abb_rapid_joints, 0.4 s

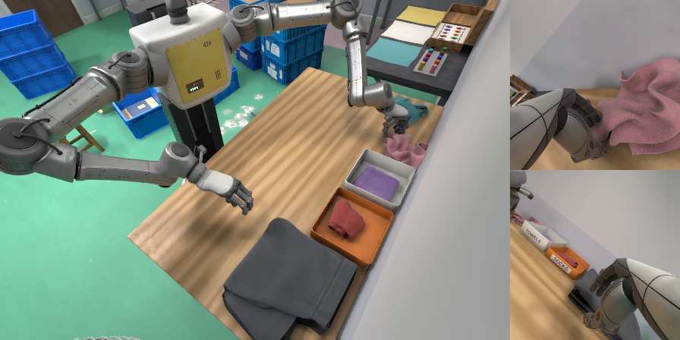R joints 79 79 -112 131 -16 -41 112, 579 -196 926, 36 16 -92, 84 37 39, 39, tips 14 23 134, 25 79 136, 7 79 136, -11 79 132. L joints 77 71 -108 96 50 -66 123, 681 506 825, 2 3 -100, -49 -87 -4, 37, tips 14 -24 135, 25 -77 135, 6 -77 135, -12 -78 132. Torso joints 673. Base. Camera 955 -396 1601, -51 36 -78, 64 76 -7
T_ROB_R: MoveAbsJ [79.0,78.8,-112.2,130.9,-15.6,-40.7,112.5], vmax, fine, tool0;
T_ROB_R: g_MoveTo 39.4;
T_ROB_R: Set_thumb [14.0,23.0,134.3];
T_ROB_R: Set_index [25.2,78.5,135.6];
T_ROB_R: Set_middle [6.8,78.6,135.6];
T_ROB_R: Set_ring [-11.3,79.5,131.5];
T_ROB_L: MoveAbsJ [76.6,70.6,-107.6,96.3,49.7,-66.3,122.9], vmax, fine, tool0;
T_ROB_L: g_MoveTo 36.6;
T_ROB_L: Set_thumb [14.2,-24.2,134.5];
T_ROB_L: Set_index [25.2,-77.0,135.4];
T_ROB_L: Set_middle [6.3,-77.0,135.3];
T_ROB_L: Set_ring [-11.6,-77.6,131.6];
Set_torso [673.3];
Set_base [0.0,0.0,0.0];

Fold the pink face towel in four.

T_ROB_R: g_MoveTo 39.6;
T_ROB_R: Set_thumb [14.6,23.3,134.4];
T_ROB_L: MoveAbsJ [76.0,69.8,-107.3,95.3,50.2,-66.2,123.3], vmax, fine, tool0;
T_ROB_L: g_MoveTo 36.2;
T_ROB_L: Set_thumb [13.9,-24.5,134.5];
T_ROB_L: Set_index [25.2,-77.0,135.5];
T_ROB_L: Set_middle [6.3,-77.2,135.3];
T_ROB_L: Set_ring [-11.6,-77.6,131.7];
